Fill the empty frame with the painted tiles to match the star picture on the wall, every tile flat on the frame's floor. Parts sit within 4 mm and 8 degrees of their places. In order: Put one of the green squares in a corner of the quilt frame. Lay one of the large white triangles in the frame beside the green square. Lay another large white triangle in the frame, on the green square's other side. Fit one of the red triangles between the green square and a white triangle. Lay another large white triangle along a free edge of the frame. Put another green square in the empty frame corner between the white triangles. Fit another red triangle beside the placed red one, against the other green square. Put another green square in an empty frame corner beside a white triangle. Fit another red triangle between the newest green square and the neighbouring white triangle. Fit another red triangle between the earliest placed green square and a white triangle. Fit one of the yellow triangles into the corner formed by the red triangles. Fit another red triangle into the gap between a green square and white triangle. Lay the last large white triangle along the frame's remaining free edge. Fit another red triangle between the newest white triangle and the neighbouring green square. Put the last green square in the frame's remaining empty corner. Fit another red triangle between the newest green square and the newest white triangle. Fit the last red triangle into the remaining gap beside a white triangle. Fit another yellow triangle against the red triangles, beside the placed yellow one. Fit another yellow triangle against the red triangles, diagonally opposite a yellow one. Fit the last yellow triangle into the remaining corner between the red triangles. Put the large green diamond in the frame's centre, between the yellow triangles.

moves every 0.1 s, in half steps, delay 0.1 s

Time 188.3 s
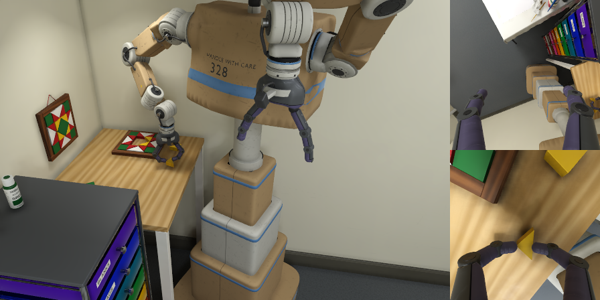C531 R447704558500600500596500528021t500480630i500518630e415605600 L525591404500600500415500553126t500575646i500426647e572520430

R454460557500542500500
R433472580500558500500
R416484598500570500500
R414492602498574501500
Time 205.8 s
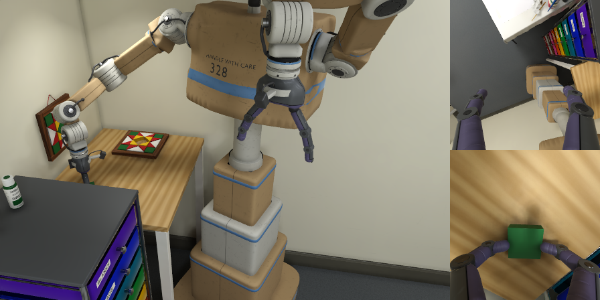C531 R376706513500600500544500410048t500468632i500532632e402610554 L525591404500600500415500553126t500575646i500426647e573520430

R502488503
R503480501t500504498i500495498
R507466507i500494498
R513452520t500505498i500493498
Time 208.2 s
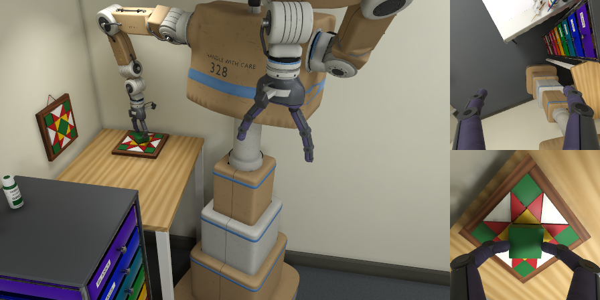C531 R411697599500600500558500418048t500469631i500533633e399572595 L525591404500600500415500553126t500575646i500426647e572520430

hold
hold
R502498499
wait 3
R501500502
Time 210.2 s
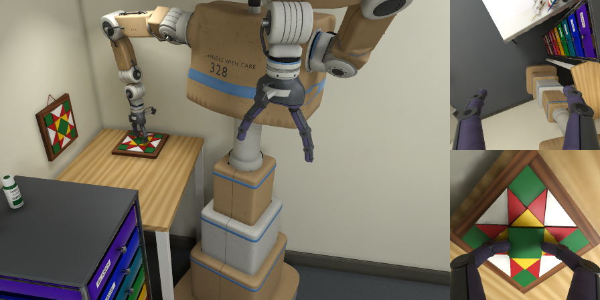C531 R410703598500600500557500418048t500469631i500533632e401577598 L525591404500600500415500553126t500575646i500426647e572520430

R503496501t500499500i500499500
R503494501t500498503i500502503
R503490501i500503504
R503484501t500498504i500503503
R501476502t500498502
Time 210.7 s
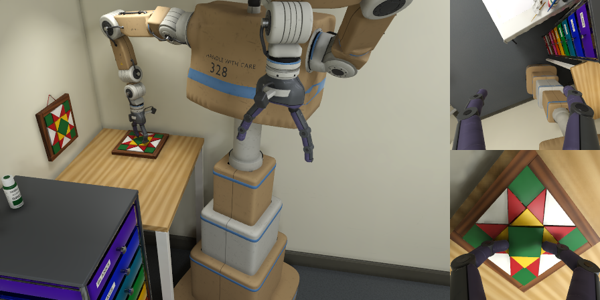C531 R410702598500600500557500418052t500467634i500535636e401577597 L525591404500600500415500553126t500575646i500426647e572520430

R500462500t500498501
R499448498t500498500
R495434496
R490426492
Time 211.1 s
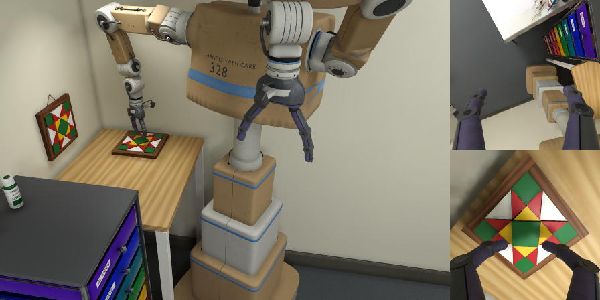C531 R410694598500600500557500418055t500464635i500536636e398570594 L525591404500600500415500553126t500575646i500426647e572520430

R489420491
R490420492
R491432494
R495448496
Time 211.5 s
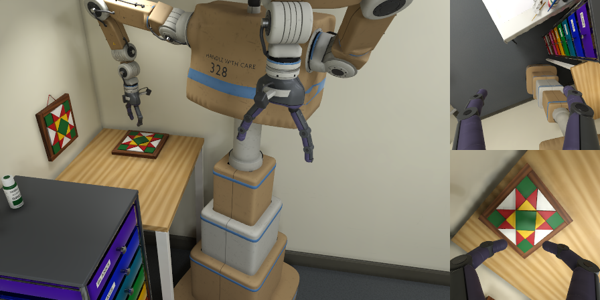C531 R407677596500600500557500418056t500464635i500536636e395556584 L525591404500600500415500553126t500575646i500426647e572520430

R500470500
hold
hold
hold
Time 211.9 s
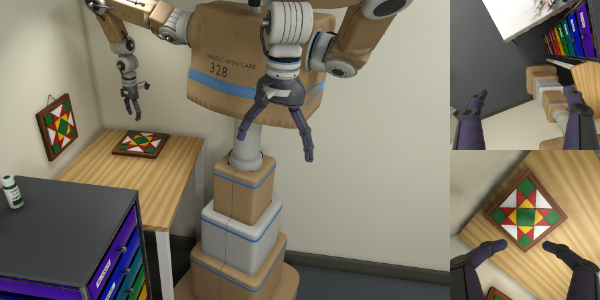C531 R406673596500600500557500418056t500464635i500536636e395550580 L525591404500600500415500553126t500575646i500426647e572520430

hold
hold
hold
hold
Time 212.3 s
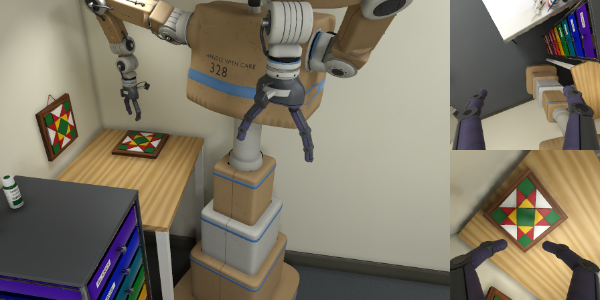C531 R406673596500600500557500418056t500464635i500536636e395550580 L525591404500600500415500553126t500575646i500426647e572520430

hold
hold
hold
hold
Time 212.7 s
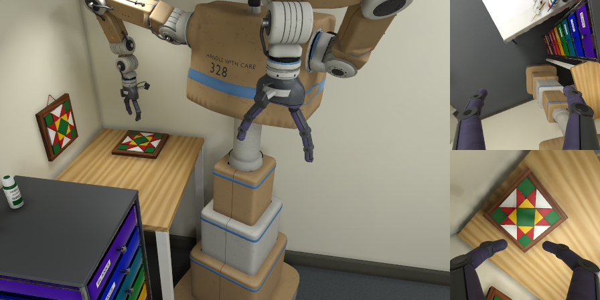C531 R406673596500600500557500418056t500464635i500536636e395550580 L525591404500600500415500553126t500575646i500426647e572520430

done
